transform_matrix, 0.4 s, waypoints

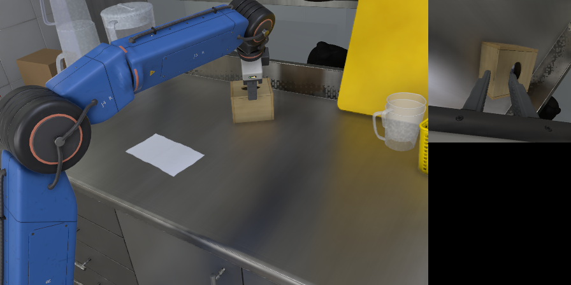R 1050 -62 956, 41 34 -84, 66 53 54, 36. Camera 221 -695 1432, 61 59 -52, 64 -76 -11
matrix: -0.631 0.657 0.414 1.050 0.776 0.531 0.340 -0.062 0.003 0.535 -0.845 0.956; gripper: 0.036

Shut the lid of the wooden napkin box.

matrix: -0.623 0.662 0.418 1.024 0.783 0.525 0.334 -0.074 0.002 0.535 -0.845 0.996; gripper: 0.076
